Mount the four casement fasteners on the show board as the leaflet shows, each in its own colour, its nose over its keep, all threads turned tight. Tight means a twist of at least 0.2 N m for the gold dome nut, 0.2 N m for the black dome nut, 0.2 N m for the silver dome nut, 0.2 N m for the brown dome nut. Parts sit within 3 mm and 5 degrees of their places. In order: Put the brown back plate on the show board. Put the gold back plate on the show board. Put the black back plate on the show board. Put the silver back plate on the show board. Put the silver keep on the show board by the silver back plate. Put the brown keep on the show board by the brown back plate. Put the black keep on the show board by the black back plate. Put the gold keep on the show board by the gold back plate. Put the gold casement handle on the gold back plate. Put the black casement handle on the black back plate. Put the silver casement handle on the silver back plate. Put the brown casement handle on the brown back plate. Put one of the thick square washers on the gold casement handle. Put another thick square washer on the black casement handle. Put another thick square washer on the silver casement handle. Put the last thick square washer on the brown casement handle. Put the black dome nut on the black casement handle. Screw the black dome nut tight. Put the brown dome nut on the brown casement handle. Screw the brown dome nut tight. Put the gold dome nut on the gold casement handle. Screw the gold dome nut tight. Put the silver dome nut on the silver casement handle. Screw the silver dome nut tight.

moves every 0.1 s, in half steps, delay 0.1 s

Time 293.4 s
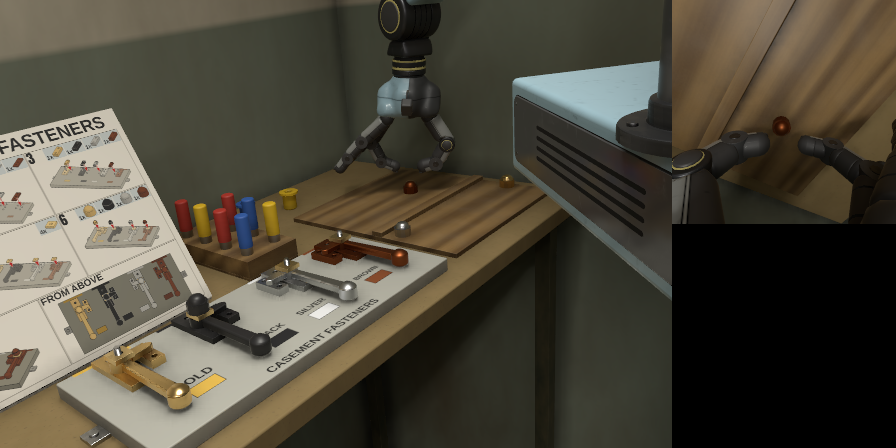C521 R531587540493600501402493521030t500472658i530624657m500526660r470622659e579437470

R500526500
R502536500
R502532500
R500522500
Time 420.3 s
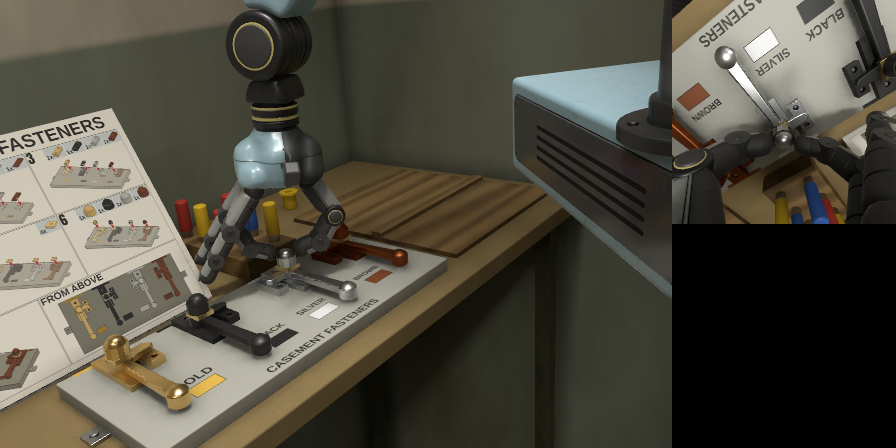C521 R479585450493600498402493480023t500475658i530609670m500522660r470611668e534415431

R502500500500396500500i500511491r500510492
R502498502500384500500i500508493r500507494
R500498500500384500500i500506495r500505496e543528557
R500500500500386500500
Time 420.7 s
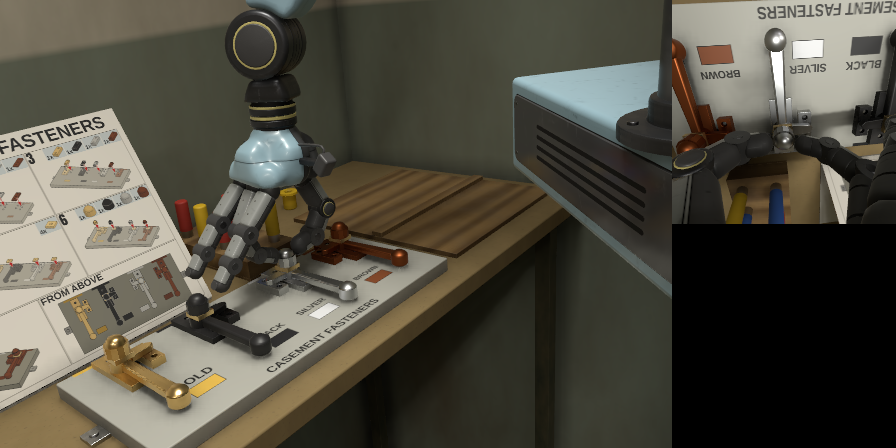C521 R479585450496600495440493420024t500475658i530622659m500522660r470622659e543419443

R500500500500388500500r500501499
R500500500500390500500
R500500500500390500500
R500502498500392500500r500503497
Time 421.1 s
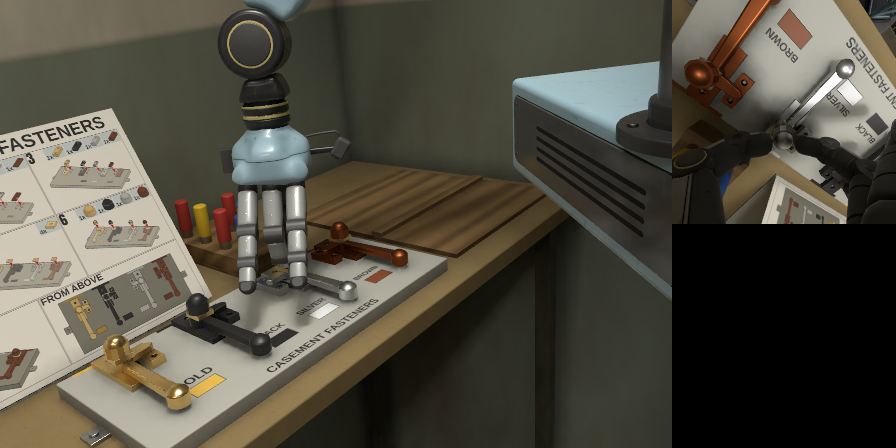C521 R479585450501600493515493401024t500475658i530625657m500522660r470622660e550426452

R500500498500394500500
R500500498500396500500
R500500500500396500500t500502500m500498500r500503497
R500500500500396500500t500505500m500495500e528542540
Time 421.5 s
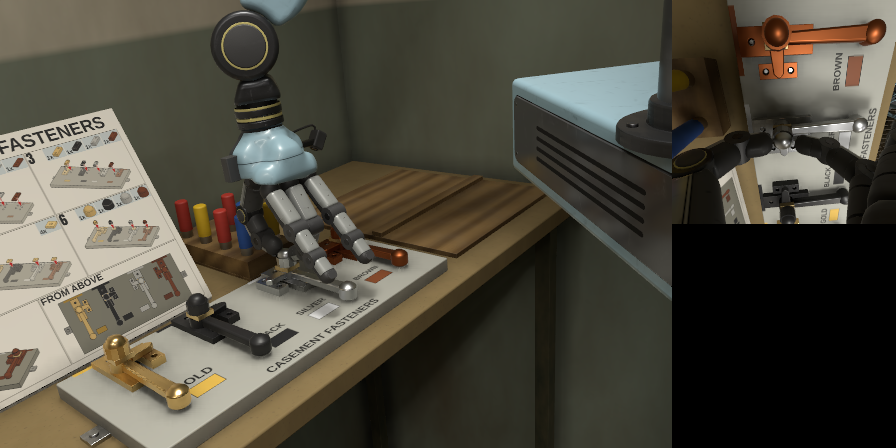C521 R479585450506600496579493439024t500475658i530624657m500522660r470622660e554432459

R500500500500398500500m500494500e530544540
R502500500500450500500t500504500m500494500
R500500498500526500500t500501499m500496498
R500502498500584500500t500503497i500497503m500492495r500501499
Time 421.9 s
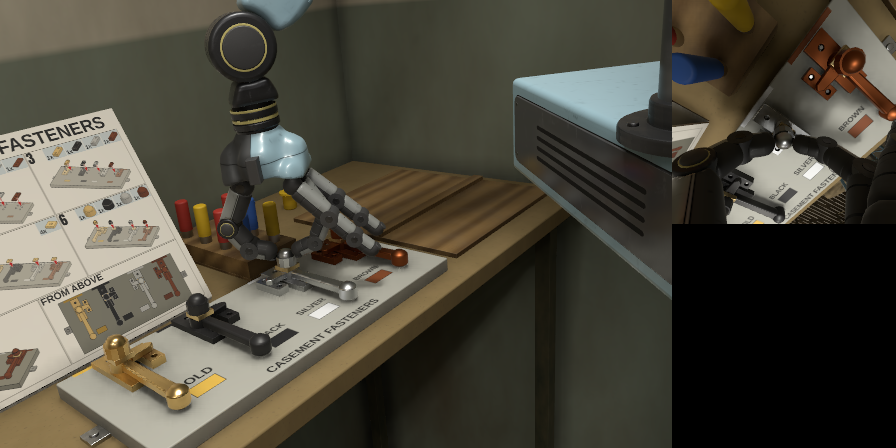C521 R479585450507600499599493485019t500477659i530624657m500519662r470621661e557437463

R500502500500604500500t500506496i500493506m500488493r500497503e476466468
R500500502500608500500t500507496i500491508r500493505
R500500500500608500500t500508497i500492506m500488494r500492506
R500500500500606500500i500491506r500492506
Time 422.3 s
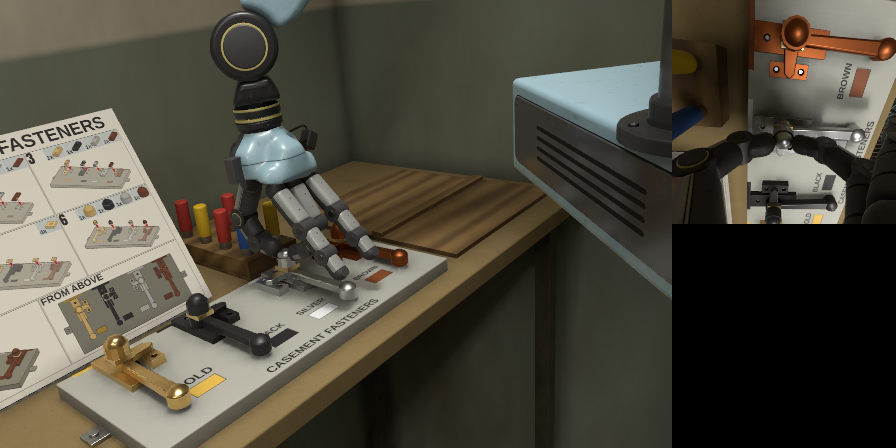C521 R479585450504600495564493423018t500477658i530617663m500519660r470615665e553430457

R500500500498606500500i500494504r500492505
R500500500498606500500r500495503
R502500500500608500500
R502500500500610500500t500507496i500503498m500487493r500495503
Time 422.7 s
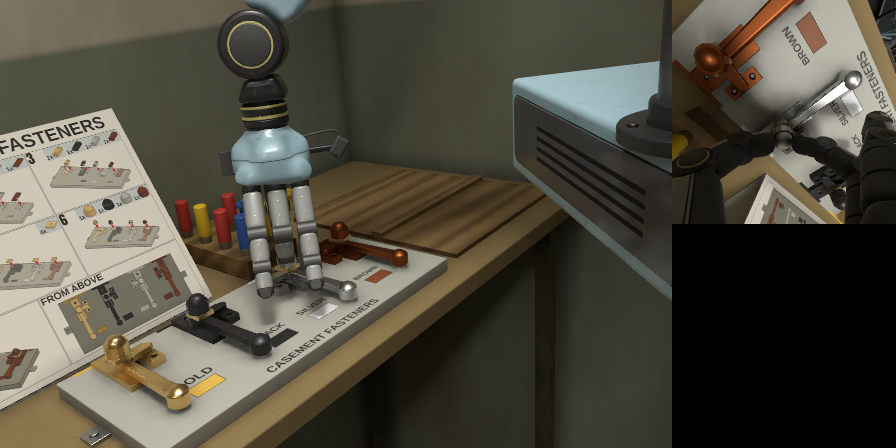C521 R479585450499600493494493400018t500478658i530605672m500519661r470606671e548423450

R502500500500610500500
R502500500498610500500
R502500500498612498500t500504498i500502499m500493497r500499500
R502500500500614498500t500500501i500501500m500499500r500503498
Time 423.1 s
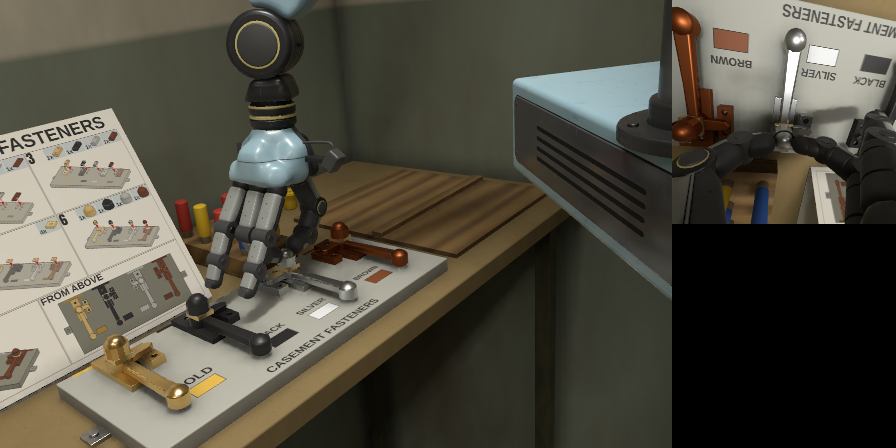C521 R479585450494600495425492434018t500478658i530604673m500519661r470602674e541417439

R500500500500566500500t500499500m500501500
R500500500500480500500
R502502500500412500500t500499500m500502500
R502500502502386500500t500498500i500502499m500502500r500502499
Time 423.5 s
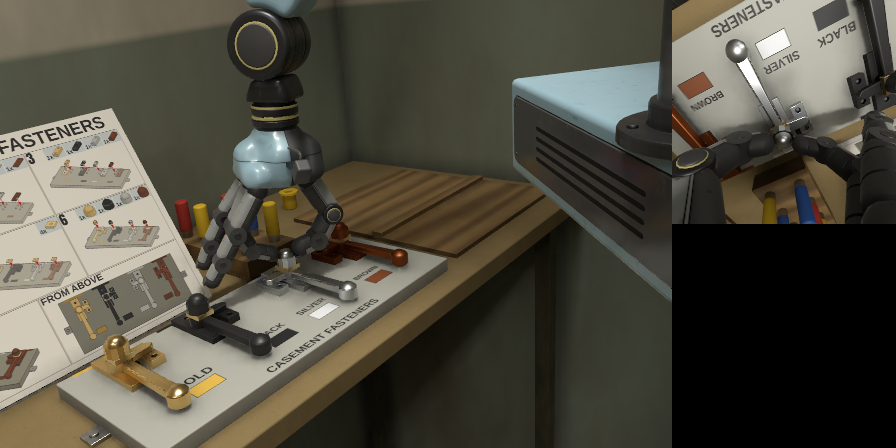C521 R479585450494600496412493453020t500477658i530604673m500520661r470605672e541417439

R500500498500386500500i500503498m500503500r500503498
R498500500500388500500i500507495r500506496
R500500502500390500500i500510493r500511492e531534548
R500500500500392500500i500511492r500513490
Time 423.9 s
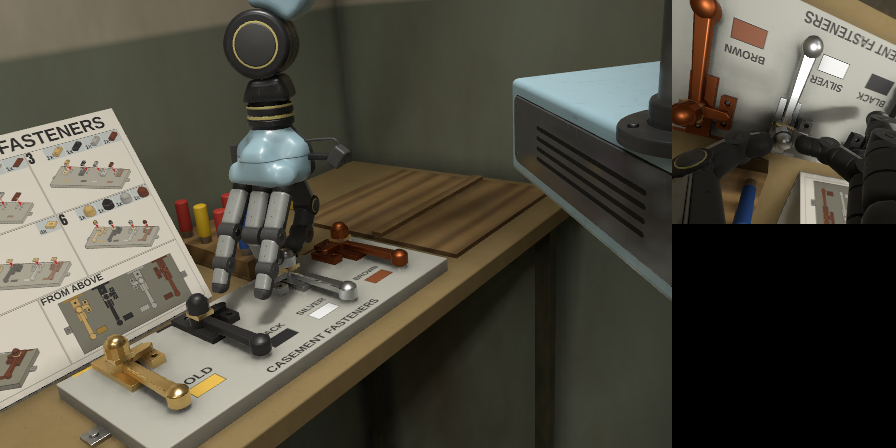C521 R479585450498600493474493404024t500475658i530608670m500523661r470609669e549424450

R500500498500394500500i500511491m500499499r500511491
R500500500500394500500i500510492r500508494
R500500500500394500500i500508494r500505496
R500500498500394500500
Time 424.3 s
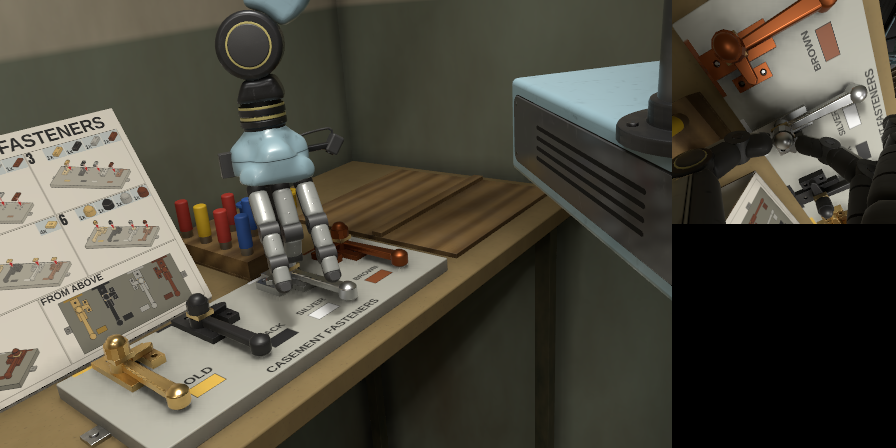C521 R479585450504600494548493412024t500475658i530622659m500523660r470624658e553431458

R500500498500394500500t500501500e528544540
R500500498500396500500t500504500i500501499m500496500e529548542
R502500500500398500500t500505500m500495500
R500500500500436500500t500505500m500495500
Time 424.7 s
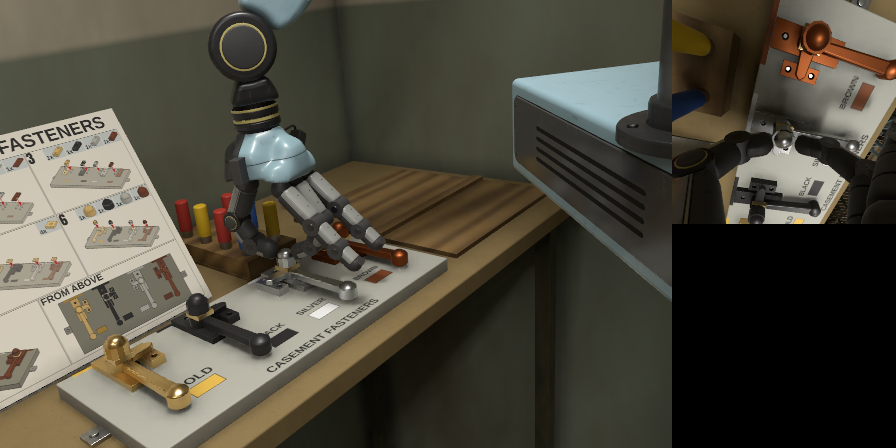C521 R479585450507600498595493469020t500477658i530623658m500521660r470621660e559439465

R500502498500510500500t500499499m500499500
R500502500500574500500t500502498i500501499m500496498r500503498e493484488
R500500500500600500500t500504497i500497502m500491495r500499501
R500500498500604500500t500505497i500494505m500490495r500495504e474460464
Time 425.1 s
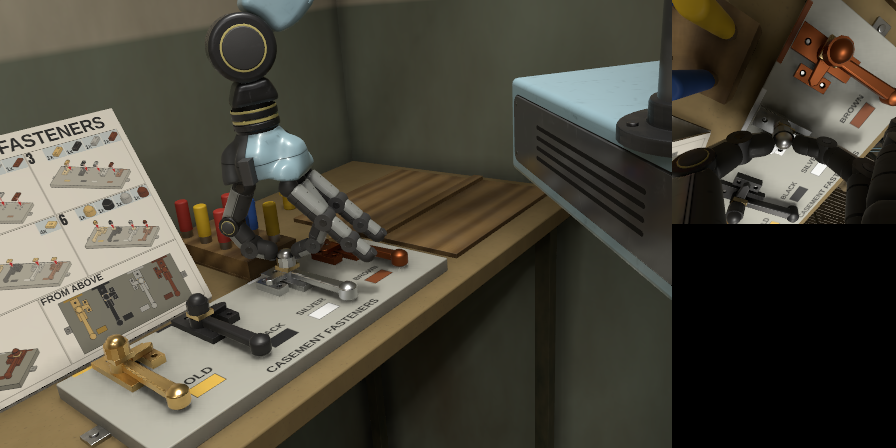C521 R479585450507600497590493456019t500477658i530622659m500519660r470622659e558437464

R500500500500604500500t500506497i500493506m500489495r500492506e467450454
R500500500500606500500t500507497i500495504r500492506
R502500502500606500500i500496503m500488494r500492506
R504500502500606500500i500496503r500492505
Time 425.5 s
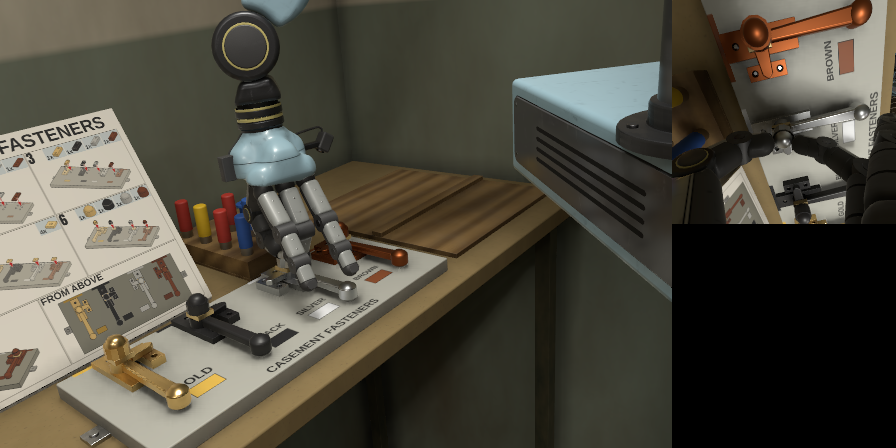C521 R478585450503600493536493407019t500477658i530613666m500519660r470614666e552428455

R500500500500606500500i500496503r500492505
R500500500500606500500r500493504
R502500500500608500500m500487493r500492504
R502500500500610500500
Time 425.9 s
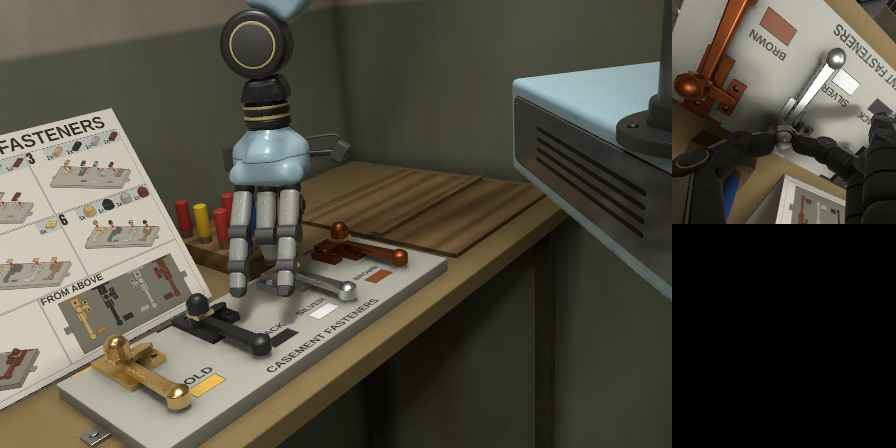C521 R479585450498600494463493407018t500477658i530609669m500519660r470604672e546421446

R500500502500610500500t500505498m500491496r500497502
R502502500500612500500t500502499m500497499r500503499
R502500500500594500500t500499500m500501500r500504498
R502500500500516500500r500503498
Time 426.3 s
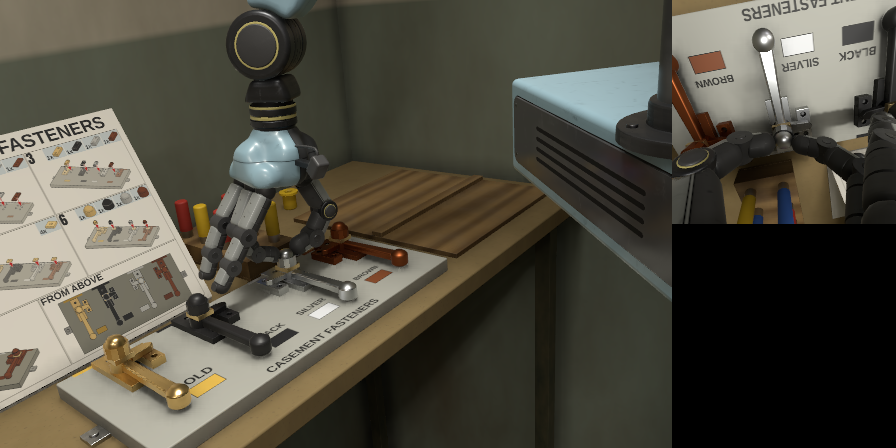C521 R479585450494600497408493461019t500477658i530609670m500520661r470602673e538416435

R500502502500434500500t500498500m500501500
R502500502500392500500m500502500
R500500500500386500500t500498500m500502500
R498500498500388500500t500499500m500502500
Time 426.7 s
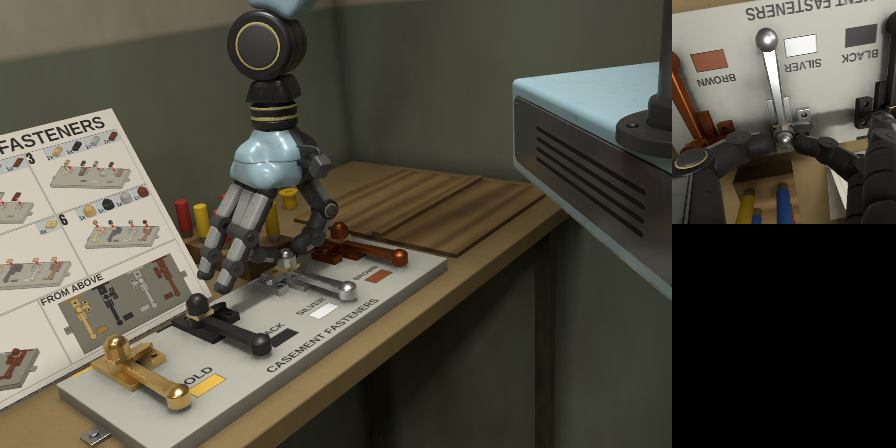C521 R479585450496600495432493427022t500476658i530609670m500521661r470604672e545420444

R498500500500388500500i500506496r500508495
R500500500500390500500i500511492r500514491
R500500498500392500500r500515490
R500500500500394500500i500509493m500500499r500511491
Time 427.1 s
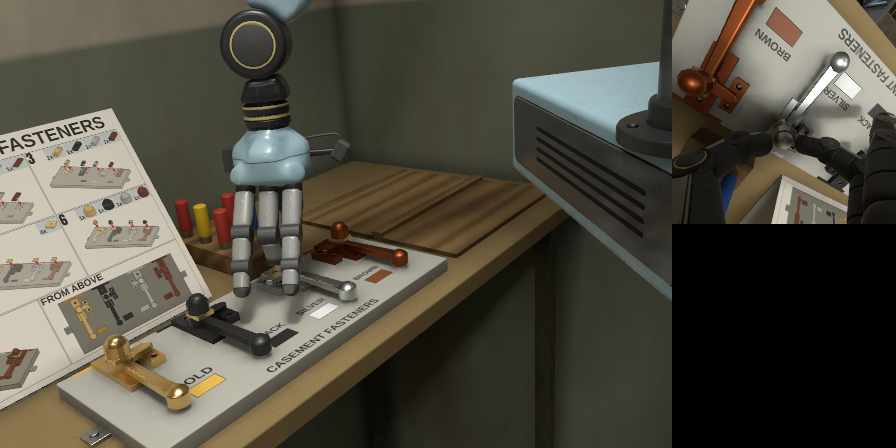C521 R479585450501600493505493400024t500475658i530615666m500523661r470615665e552427455

R500500500500396500500i500508493r500507494
R500500500500396500500i500505496
R500500498500394500500i500504496
R500500498500394500500t500503500m500497500r500501499
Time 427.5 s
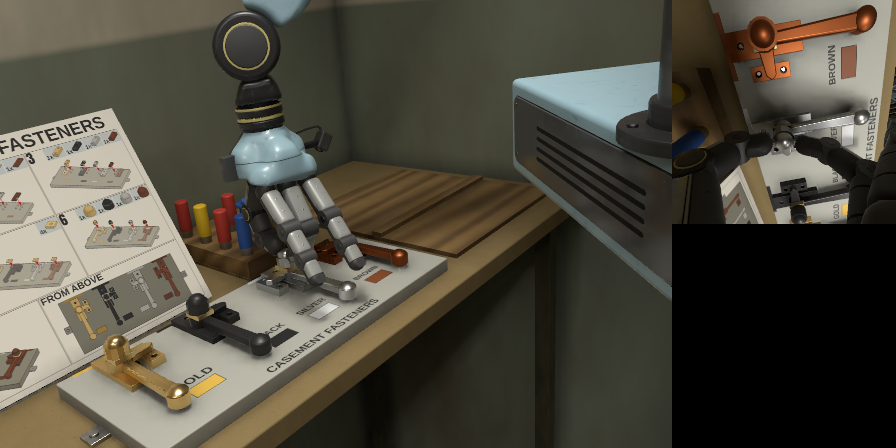C521 R479585450505600495572493431024t500475658i530622659m500523660r470624658e556434461

R502500500500396500500t500505500m500495500r500501499
R500500498500406500500
R500500498500440500500t500501500m500495500
R502500498500476500500t500500499m500497499r500499500
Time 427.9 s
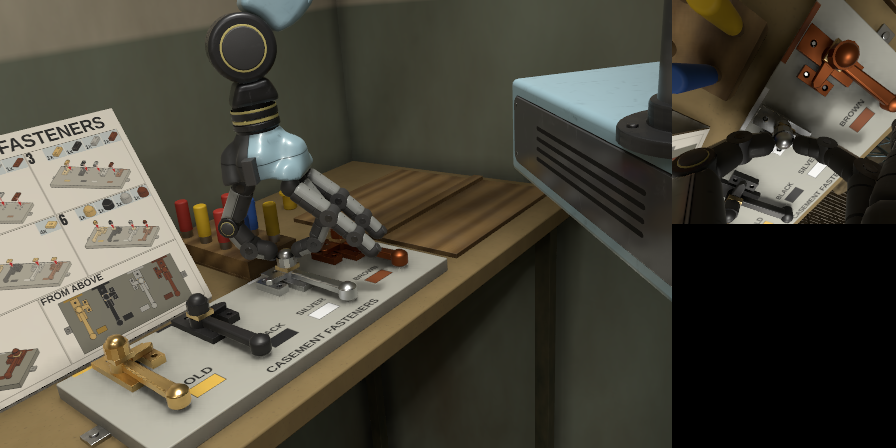C521 R479585450507600499599493493019t500478658i530624657m500520661r470625657e558438465

Rt500503497i500495504m500493496r500495505
R500502500t500506496i500493506m500490494r500493506
Rt500507496i500492506m500489494r500492506
Rt500508497i500492506m500488494r500492506
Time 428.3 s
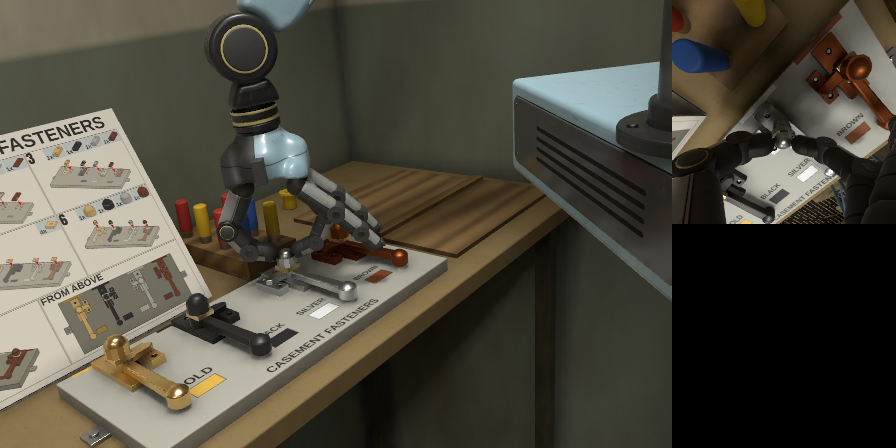C521 R479585450507600500600493498019t500477658i530619661m500519660r470619662e558438465

Rt500513494i500492506m500481489r500492506
Rt500519490i500492505m500472482r500492505
R500500500t500519489i500492505m500470480r500492505
Rt500520489i500492505r500492505
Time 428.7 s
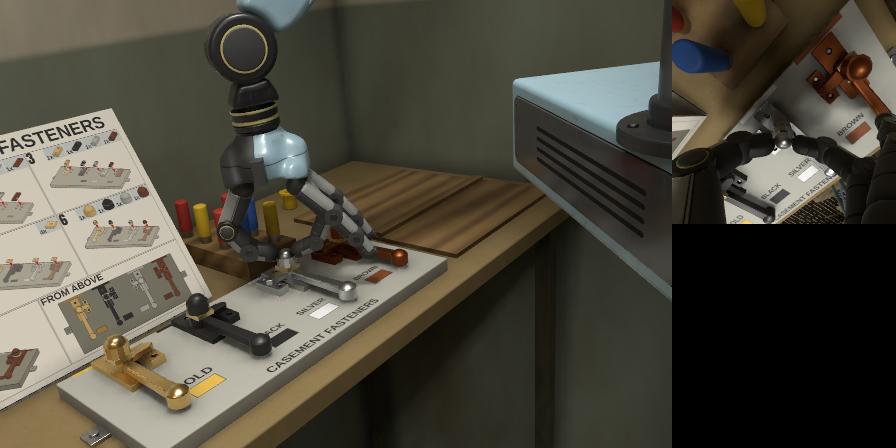C521 R479585450507600500600493497018t500478658i530609668m500519660r470609669e558438465

R500500500500508500500i500492504m500469479r500492505
R500500500500520500500i500492504r500492505
R500500500500530500500i500493504r500494503
R500500500500536500500
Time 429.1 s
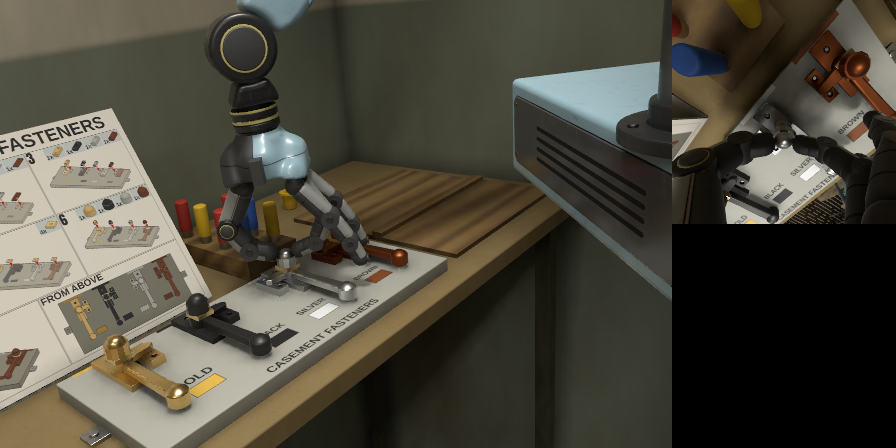C521 R479585450507600499599493489018t500478658i530600673m500520661r470600675e558437464

R502502500500532498500i500496502
R502502500500522498500r500498501
R502500500500514500500
R502500500500512500500
